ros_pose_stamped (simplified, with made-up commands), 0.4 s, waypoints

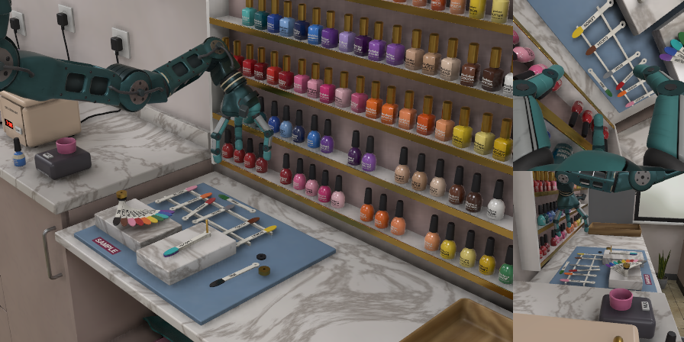R 648 -139 979, -11 -9 -99, -22 97 -7, 115, tips 0 -66 152, 57 33 153, -57 33 152. Base. Camera -672 -1148 1709, 73 53 -43, 59 -81 -1
pose: {position: {x: 0.6480, y: -0.1387, z: 0.9786}, orientation: {x: 0.108, y: -0.992, z: 0.041, w: 0.058}}
gripper: {position: 0.1155}
thumb: {thumb_x: 0.0000, thumb_y: -0.0660, thumb_z: 0.1523}
index: {index_x: 0.0573, index_y: 0.0331, index_z: 0.1527}
middle: {middle_x: -0.0571, middle_y: 0.0330, middle_z: 0.1521}
base: {forward: 0.0000, left: 0.0000, turn_left: 0.000}

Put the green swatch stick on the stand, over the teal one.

pose: {position: {x: 0.6482, y: -0.1388, z: 0.8805}, orientation: {x: 0.108, y: -0.992, z: 0.041, w: 0.058}}
gripper: {position: 0.1154}
thumb: {thumb_x: 0.0000, thumb_y: -0.0662, thumb_z: 0.1522}
index: {index_x: 0.0575, index_y: 0.0331, index_z: 0.1519}
middle: {middle_x: -0.0575, middle_y: 0.0329, middle_z: 0.1521}
